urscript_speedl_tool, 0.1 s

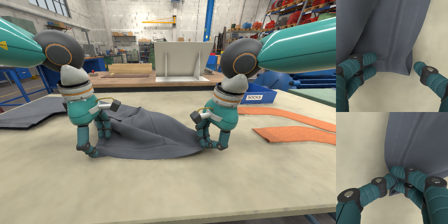R 118 247 275, -7 99 14, -43 -16 89, 0, tips 0 -2 141, 12 6 144, -12 6 144. L -200 236 275, 0 99 11, 6 11 -99, 54, tips 0 41 145, 12 -30 147, -12 -31 146. Base. Head -4 27. Camera 270, 0 45 89, 100 0 0

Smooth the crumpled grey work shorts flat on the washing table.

speedl(in_tool([0.000, 0.000, 0.000, 0.00, 0.00, 0.00]), a=5) # right
rq_move(255) # right
set_thumb([0.000, 0.000, 0.000]) # right
set_index([0.000, 0.000, 0.000]) # right
set_middle([0.000, 0.000, 0.000]) # right
speedl(in_tool([-0.005, 0.004, -0.065, -0.11, -0.10, -0.56]), a=5) # left
rq_move(178) # left
set_thumb([0.000, 0.175, 0.038]) # left
set_index([0.000, -0.134, 0.028]) # left
set_middle([0.000, -0.127, 0.029]) # left
set_base([0.000, 0.000, 0.00])
set_head([0.00, 0.00])
